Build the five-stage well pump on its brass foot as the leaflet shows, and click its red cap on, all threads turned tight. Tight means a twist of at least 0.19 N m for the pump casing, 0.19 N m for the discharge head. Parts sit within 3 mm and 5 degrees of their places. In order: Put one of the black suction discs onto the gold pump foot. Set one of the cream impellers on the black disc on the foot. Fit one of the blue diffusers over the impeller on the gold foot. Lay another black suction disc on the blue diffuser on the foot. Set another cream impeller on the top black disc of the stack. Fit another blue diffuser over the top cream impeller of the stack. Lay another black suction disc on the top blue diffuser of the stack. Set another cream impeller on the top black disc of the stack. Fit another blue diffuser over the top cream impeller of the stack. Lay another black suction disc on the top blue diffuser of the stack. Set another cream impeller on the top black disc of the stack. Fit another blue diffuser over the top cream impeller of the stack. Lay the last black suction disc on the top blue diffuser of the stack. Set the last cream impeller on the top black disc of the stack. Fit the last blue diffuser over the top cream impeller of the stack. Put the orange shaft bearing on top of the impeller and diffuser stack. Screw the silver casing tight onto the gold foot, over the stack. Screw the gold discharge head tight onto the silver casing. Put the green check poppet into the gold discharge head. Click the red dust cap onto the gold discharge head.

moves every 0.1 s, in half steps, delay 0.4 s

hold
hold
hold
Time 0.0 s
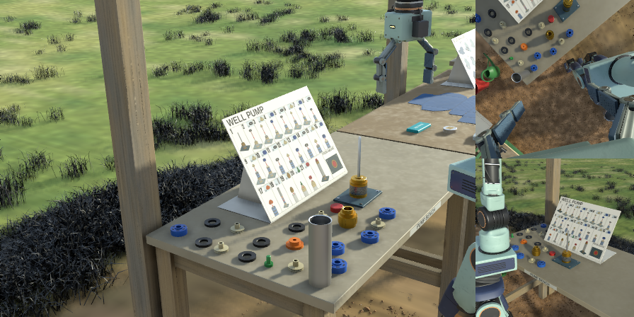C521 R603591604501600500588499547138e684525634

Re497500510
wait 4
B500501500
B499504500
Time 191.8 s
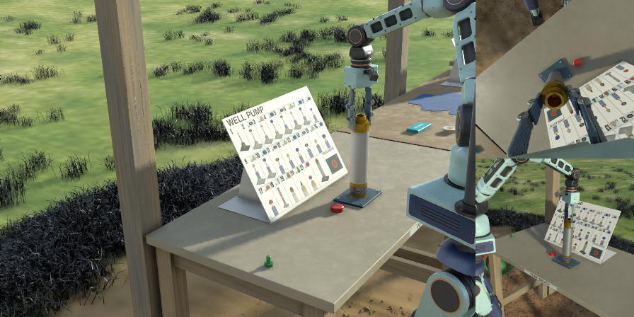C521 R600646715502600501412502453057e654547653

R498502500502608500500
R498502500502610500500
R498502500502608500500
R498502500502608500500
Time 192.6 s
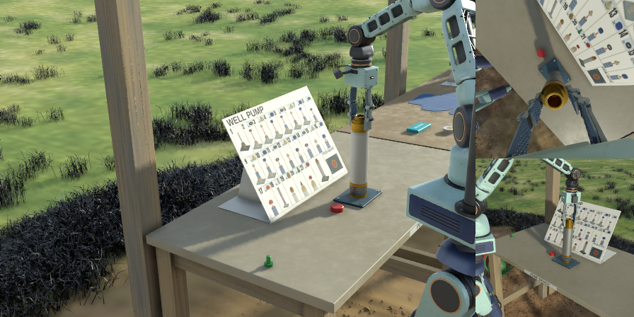C521 R600646715502600500458501591057e642542647

R498502502504608498500
R498502504504608498500
R498500504504606498500
R498500504504608496500
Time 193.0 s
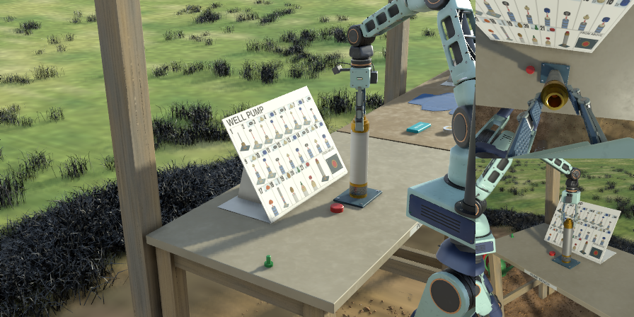C521 R600646715502600499538500593057e638541645

R500500504504606496500
R500500504504606496500
R500500504504606496500
R500500504502606496500
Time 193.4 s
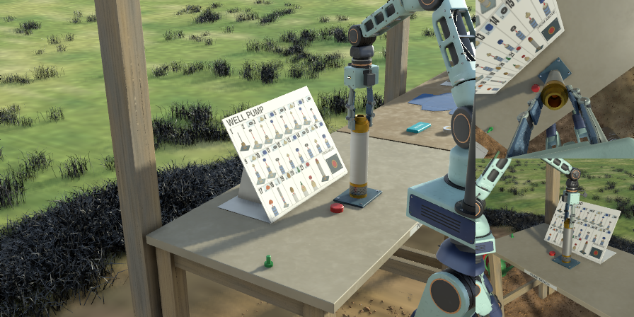C521 R600646714501600499594500535057e634541643

R500500504502606496500
R502500504502608496500
R502500504502610498500
R502500504502608498500
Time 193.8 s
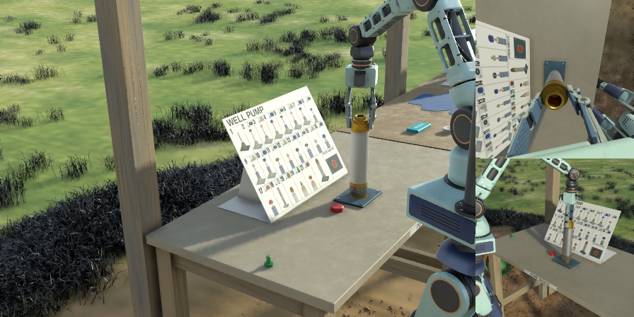C521 R600646714500600500590500456057e629540641

R502500504502608498500
R502498504502606498500
R502498502504606498500e483500494
R502498502504608498500
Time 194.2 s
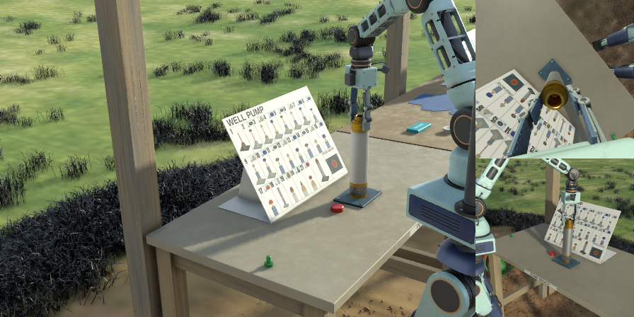C521 R600646714501600500530500405057e624540639

R502498502504608498500
R502498502504600496500
R502498502504562496500
hold
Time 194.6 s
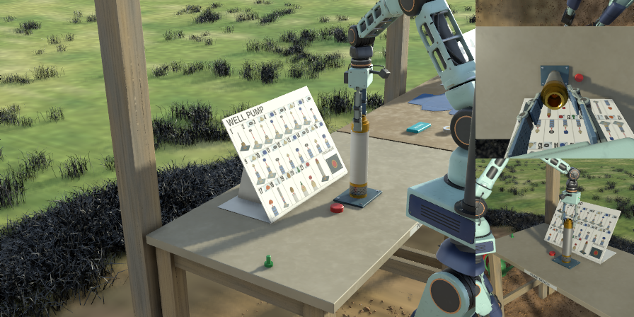C521 R600646715501600500452500412057e620541638

R500498502502502496500
hold
R502500502502500496514
hold
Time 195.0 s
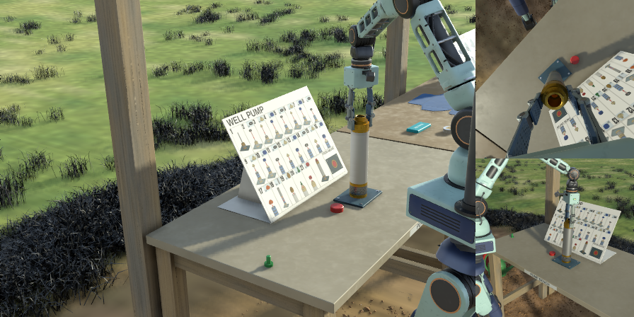C521 R600646715500600500408500462057e616542637

R500502498
hold
R500502498500496500500
R500504498498484502500
